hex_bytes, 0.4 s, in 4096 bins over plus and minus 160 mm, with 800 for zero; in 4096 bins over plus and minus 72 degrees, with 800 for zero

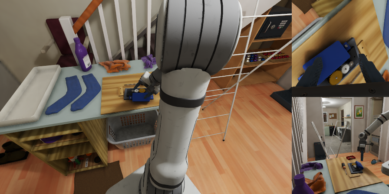R -28 478 520, -56 80 18, -77 -59 25, 65. Camera 567, 0 70 71, 100 0 0

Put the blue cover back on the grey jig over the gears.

82F79A87F635846C3269C
